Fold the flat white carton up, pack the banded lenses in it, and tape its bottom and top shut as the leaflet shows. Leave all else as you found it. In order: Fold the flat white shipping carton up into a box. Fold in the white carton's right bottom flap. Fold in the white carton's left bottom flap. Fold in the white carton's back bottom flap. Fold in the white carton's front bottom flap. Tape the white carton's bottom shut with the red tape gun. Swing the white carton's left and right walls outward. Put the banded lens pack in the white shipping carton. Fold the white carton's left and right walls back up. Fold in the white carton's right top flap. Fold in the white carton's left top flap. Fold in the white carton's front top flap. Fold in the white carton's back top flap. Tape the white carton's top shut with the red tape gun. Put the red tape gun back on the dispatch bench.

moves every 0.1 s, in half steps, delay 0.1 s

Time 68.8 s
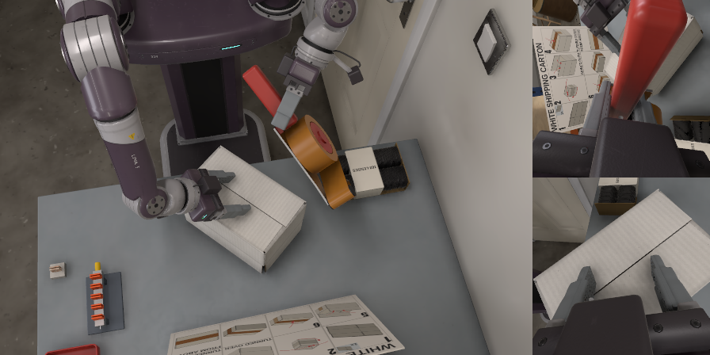C565 R488758362568566531541499409070e437663381 L506717382459571444513566574026e513625457

L420466507518460555500
L422466507520460557500
L426468507522462557500
L430470507524464555500
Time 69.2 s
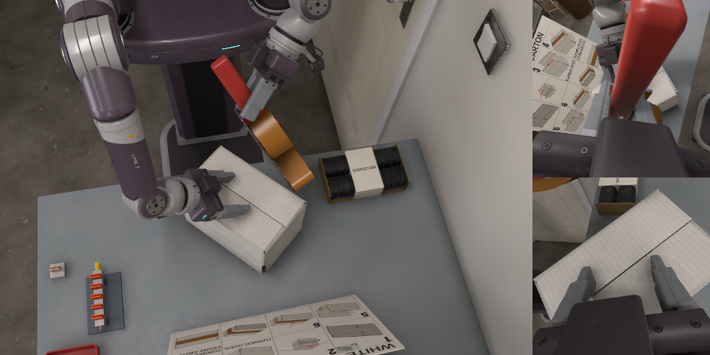C565 R488758362568566531541499409070e437663381 L489711384449562440466549580026e510623461

L434472506526466554500
L436472506528466554500
L436470504528466556500
L434474502528466554500
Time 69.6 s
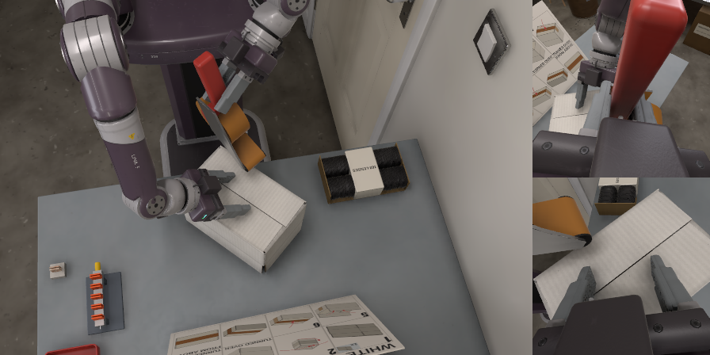C565 R488758362568566531541499409070e437663381 L476706385442552437433513573026e509622464

L430494497521472545500
L423518489516478533500
L422546479507488516500
L430564477500496502500
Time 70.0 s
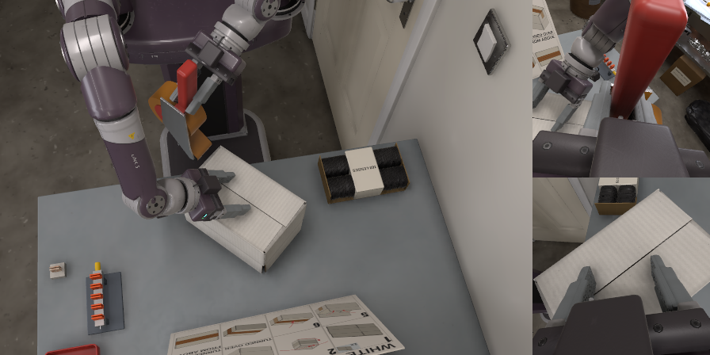C565 R488758362568566530541499409070e437663381 L461707383441544432420483558026e507623460

L457566487498502496500
L484554499500502496500
L498530504
hold
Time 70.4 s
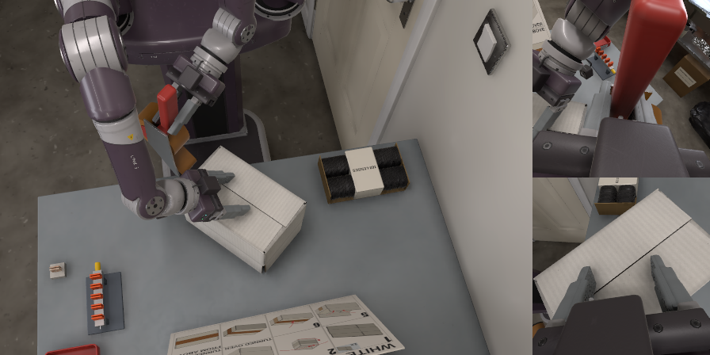C565 R488758361568566531541499409070e437663381 L453720380443545431420486558026e499630446

hold
hold
L504512500
Re504506500 L510526499e489514461
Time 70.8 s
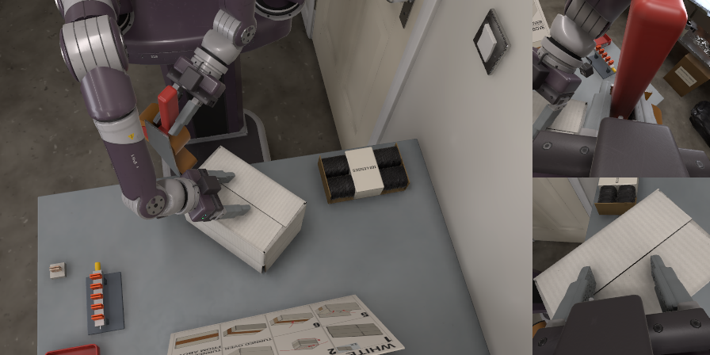C565 R488758361568566530541499409070e437663381 L454721381443545432420486558026e499631445

L514528497
L516520495
L517510491
L517502491
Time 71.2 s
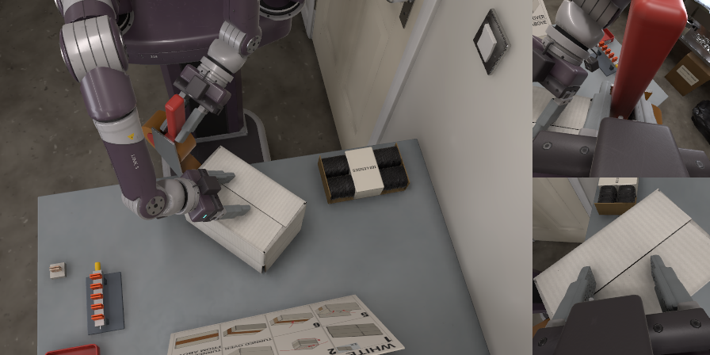C565 R488758361568566531541499409070e437663381 L456726380443545432420486558026e497634438

L519500489
L517500489
L511498491
L508498495
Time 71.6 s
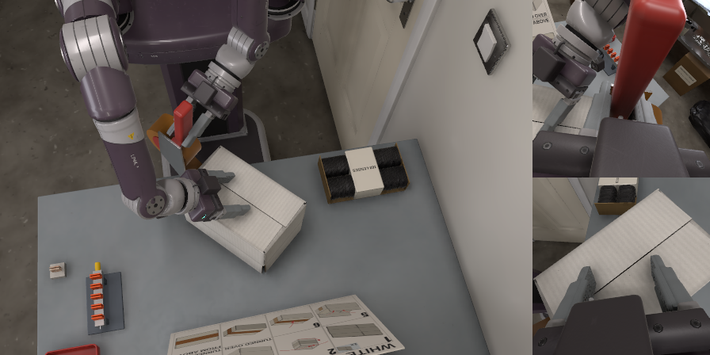C565 R488758361568566530541499409070e437663381 L459727378441545433420483558026e499635435

hold
hold
L508496493
L513496491
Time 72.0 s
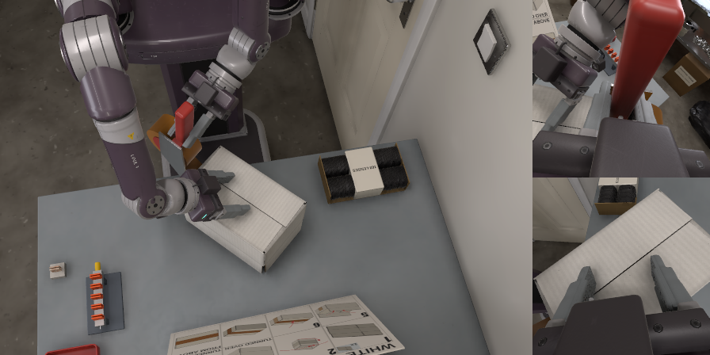C565 R488758362568566530541499409070e437663381 L460727377441545433420483558026e500635435

L513486491
L512476493
L512468493
L512466493496498496500
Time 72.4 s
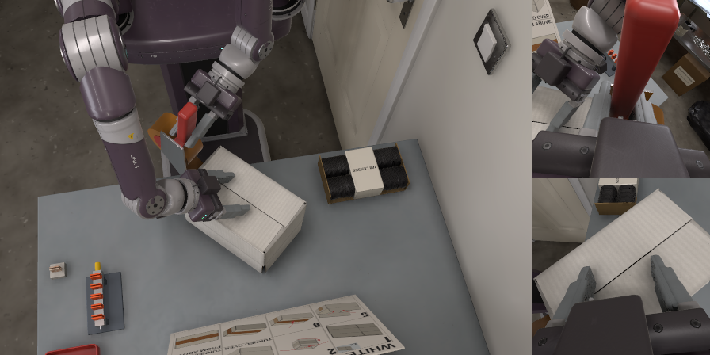C565 R488758362568566531541499409070e437663381 L461724376441545433421482558027e501633436

L511466491
L511468491
L511468491
L512468493
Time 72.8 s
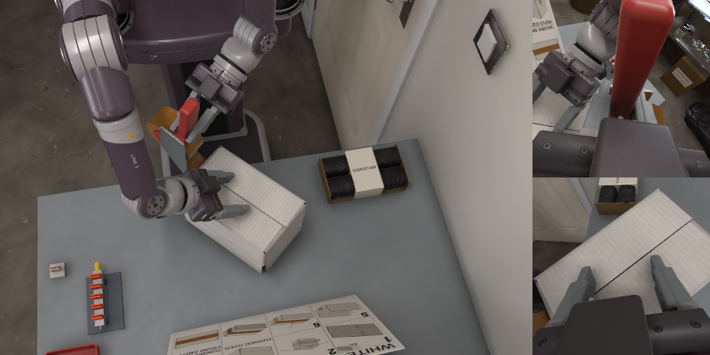C565 R488758362568566530541499409070e437663381 L462718376441545433421481558027e503629441

Re502506500 L513466491496500496500e507480518
L513466489496500498500
L513468489498500500500
L513472491
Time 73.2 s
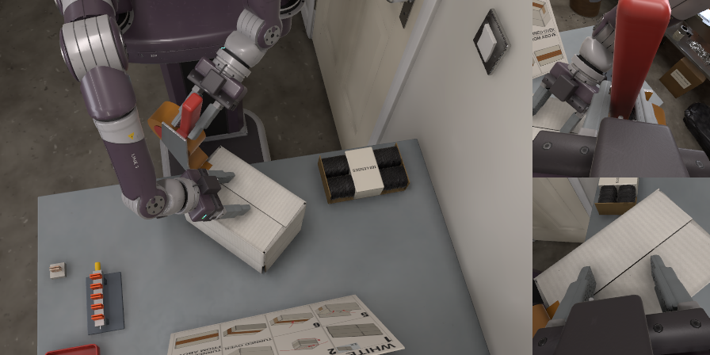C565 R488758362568566531541499409070e437663381 L464712374440545433421481558027e505626444

L512488495500498502500
L508504497
L506514500502500502500
L504514500
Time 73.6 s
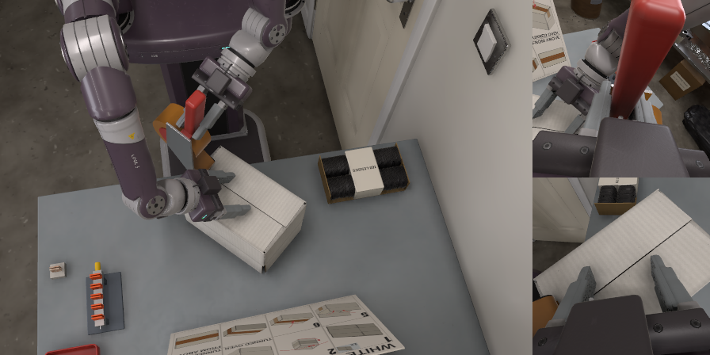C565 R488758361568566531541499409070e437663382 L466711373441544433420480557026e506625445

L504506500
hold
hold
L500506500502500500500
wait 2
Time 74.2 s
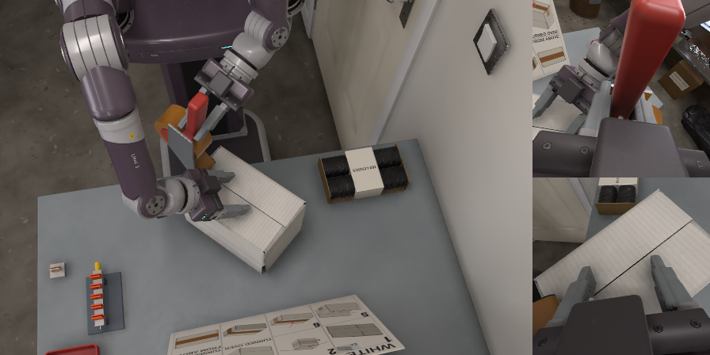C565 R488758362568566530541499409070e437663381 L467711373440544433421479558026e506625444

R512502495500504502500 L504506498502500502500
R521492485500508502462 L508506493504500504500
R506488474 L515504489506500506500
R480488465500504500460 L519504487504498506500
R453492463500502500477 L519504487504498504500
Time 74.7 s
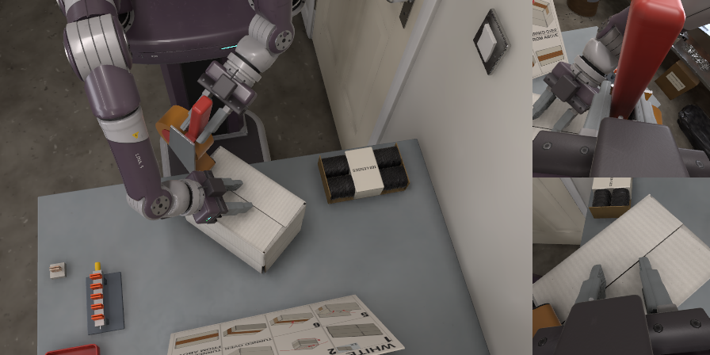C565 R490757359569567528538500408032e438663382 L468712371438543435422475557026e507626442

R441498464500500500481 L519506487504500502500
R450504475 L521506487504500502500
R469508484 L523506486502500502500
R487514493 L523506486502498502500
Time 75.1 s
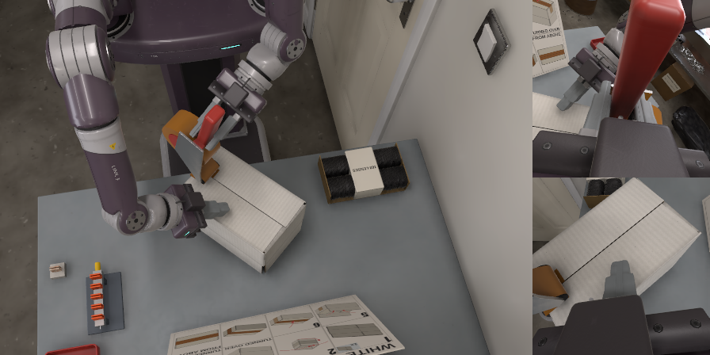C565 R480757351569567528538500407000e431665379 L472712368436543436423470557026e509626439

R498516498 L523506486504498502500
R500512502 L525506484504500502500
L527508480504500502500
R500512504 L536510474504498504500
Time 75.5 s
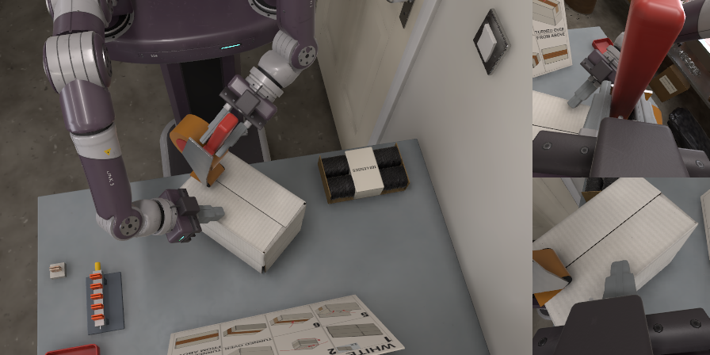C565 R479758350569566528538500407000e430667378 L477712365435542437424467556026e512628435

L546512469507498508500
L552514464509500507500
L552514462506500506500
L553516460506498506500
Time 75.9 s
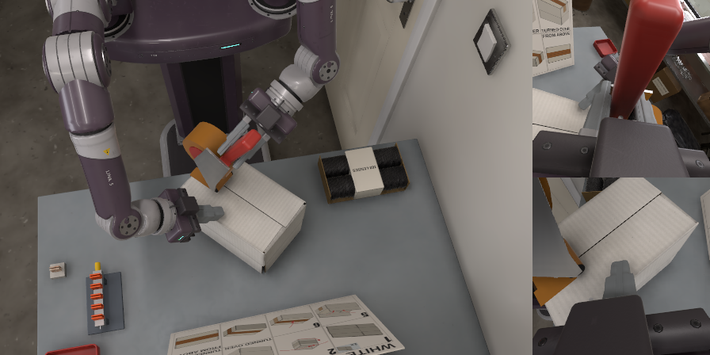C565 R478758350570566528538499407000e430667378 L485713359431540439427458554026e518631429

L551516460506498506500
L552516462506498504500
L552514462504498504500
L552514462504498504500
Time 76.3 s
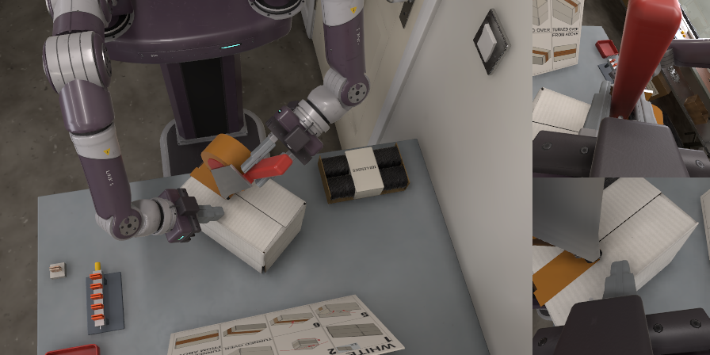C565 R478758350570566528538499407000e430667378 L496715351428538442432448551026e525636422

L552514463504498504500
L552514462504498504500
L552514463504498504500
L551514461504498504500
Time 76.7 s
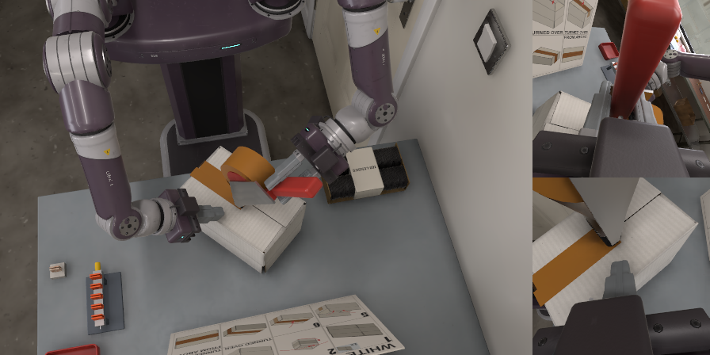C565 R478758350570566528538499407000e430667378 L506716344425536444436440548026e533642416

L553514460504498504500
L552512463502498502500
R500510506 L552512463502496502500
R500500506 L550514463502496502500
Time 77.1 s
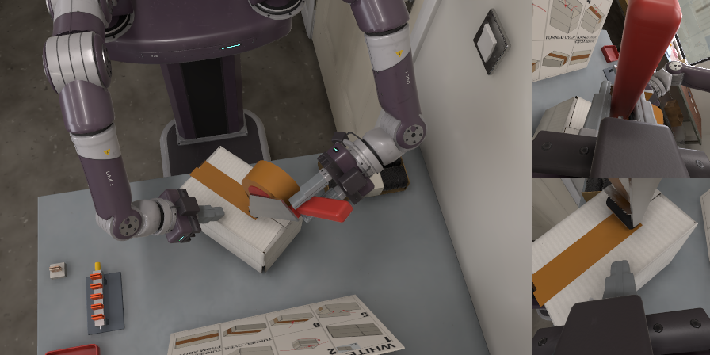C565 R479758350570566528538500407000e430667378 L517718336422533447441433545026e540651411

R503490512 L552514463502498502500
R512488531 L552514463502498502500
R520490553 L552512464500498502500
R522494563 L548512467500496500500
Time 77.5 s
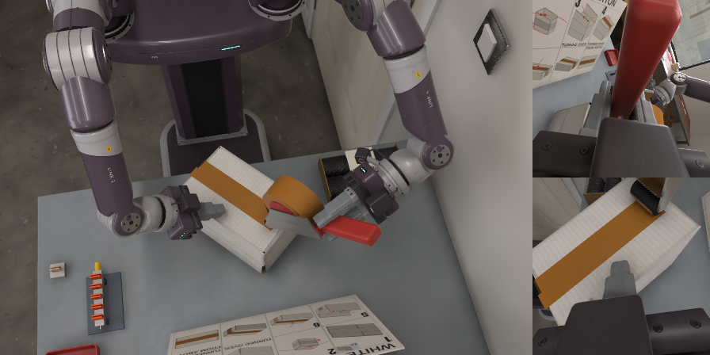C565 R480757352569567528538500407000e431664379 L527721328420531448445427541026e546661406

R520496559 L544512469500496500500
R515504541 L538514471500498500500
R508512524 L530516476500498502500
R501516510 L511512489504498506500
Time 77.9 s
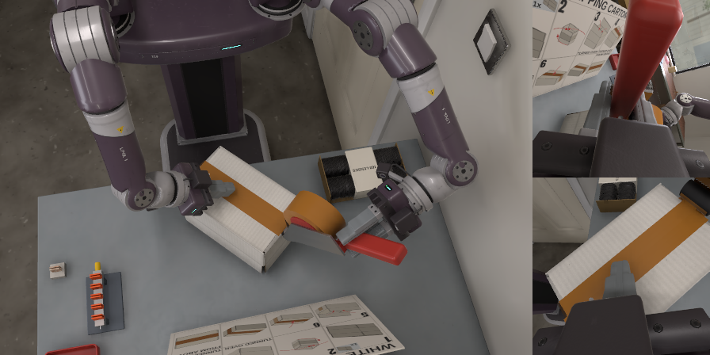C565 R484757364569567528537500407000e434659383 L537723322420530448446425539026e551673403

R496516506 L494512502504498506500
R494516506 L483506513
L479502515502500504500
L485498509
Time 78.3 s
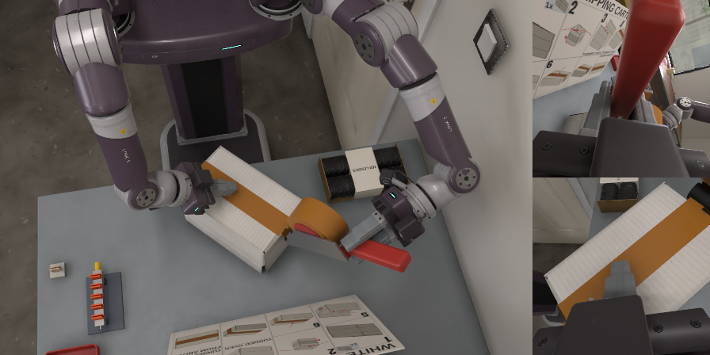C565 R484758365569566528538500407000e434660383 L537726321420529448448423538026e552676403

hold
hold
hold
L492504501505500508500
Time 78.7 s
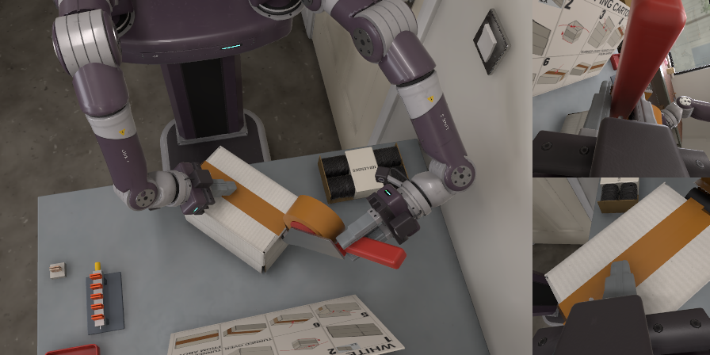C565 R484758365570566528538500407000e434660383 L536726322420529448448424538026e551675403

L488512499507500510500
L488522499507500510500
L490528501507500510500
L490534505507500510500
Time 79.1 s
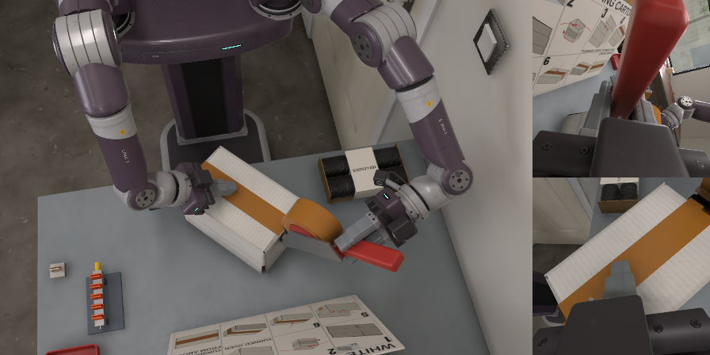C565 R485758364570566528538500407000e434660383 L535729321419529448449423537026e551678402

L492536505507500510500
L492536505
L490530507
L485514511502500502500
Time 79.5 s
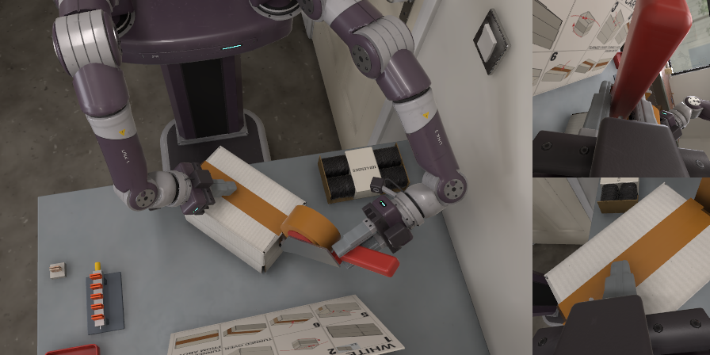C565 R485758364570566528538500407000e434660383 L535737321419528449450422537027e552684401

L479494515500500496500
L471478518495500490500
L467472522491502487500
L467472522489502485500
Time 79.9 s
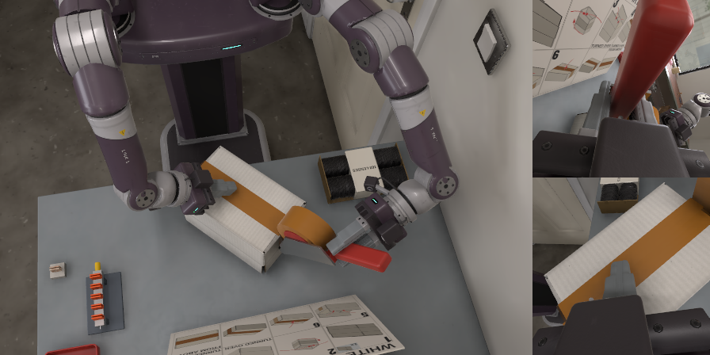C565 R485758364570566528538500407000e434660383 L532738323421531447445427540027e550678402

L469472522491502485500
L475478518493502488500
L481484511495502492500
L500488498498502496500
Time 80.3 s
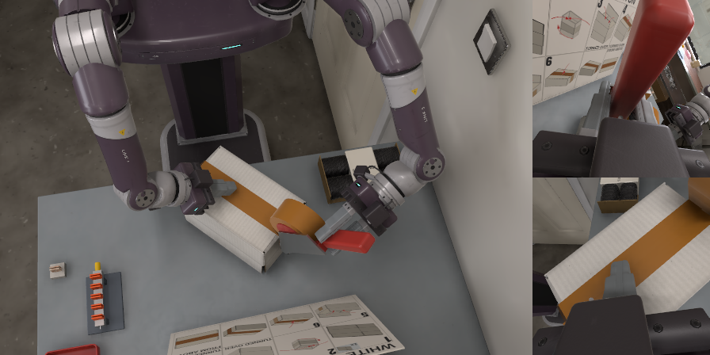C565 R484758365570566528538500407000e434660383 L528732326426536443435440547027e546665404

L519484485498500498500
L527462482496500496500
L521440487496500494500
L510424493496498494500
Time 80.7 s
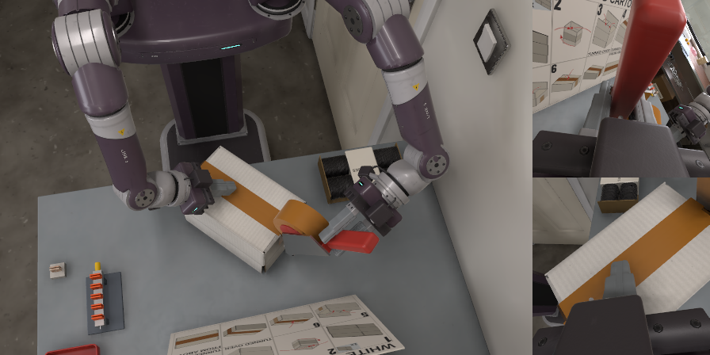C565 R484758365570566528538500407000e434660383 L530729324427537443433444549026e546664405

L502418496496498494500
L498432500498500496500
L500450500498500496500
L500474498498500500500
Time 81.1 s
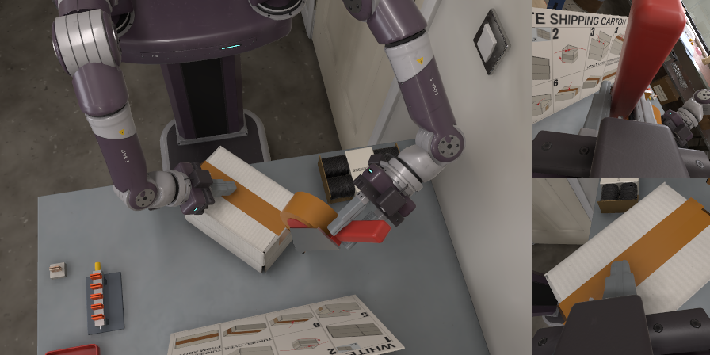C565 R484758365570566528538500407000e434660383 L531714324429539442430449550026e544655409

hold
L498498500
hold
L500498502500500498500
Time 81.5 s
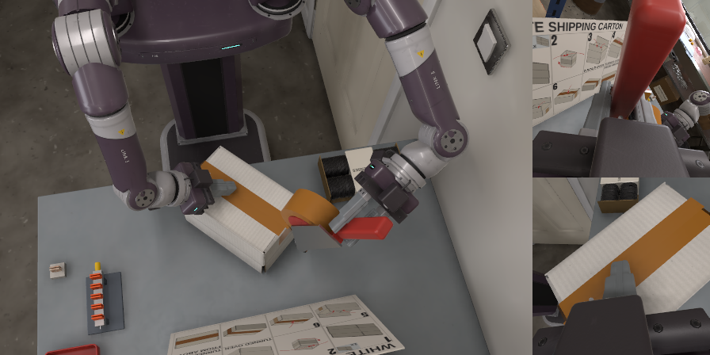C565 R484758365570566528538500407000e434660383 L532711323429539441430450551026e543654409

L506508504493504488500
L514520507487510479500
L525536510480514465500
L531546510473518456500
